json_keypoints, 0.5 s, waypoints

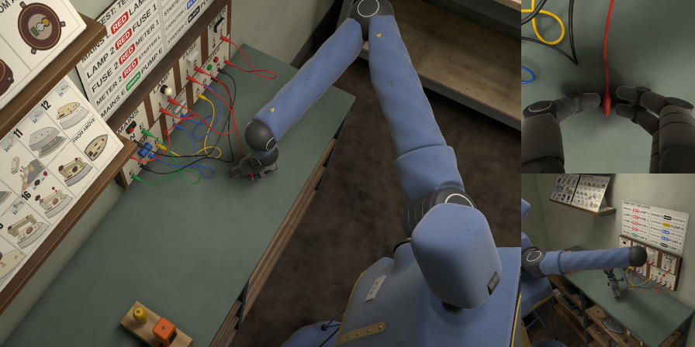R 593 -424 9, 22 -23 -95, -75 -67 -1, 22, tips 0 -23 159, 15 21 160, -15 21 160. Base. Camera 353 367 1489, 12 -47 -87, -92 -37 7
{"arm": {"points": [567.3, -395.5, 122.3, 609.1, -409.7, 8.7, 577.6, -437.8, 8.5], "thumb": [0.0, -23.4, 158.6], "index": [15.2, 21.3, 159.8], "middle": [-15.2, 21.3, 159.8]}, "base": [0.0, 0.0, 0.000]}

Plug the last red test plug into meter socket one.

{"arm": {"points": [567.2, -395.2, 118.2, 606.5, -411.4, 4.7, 580.1, -435.1, 4.4], "thumb": [0.0, -18.9, 158.7], "index": [15.2, 16.8, 159.8], "middle": [-15.2, 18.3, 160.9]}, "base": [0.0, 0.1, 0.000]}
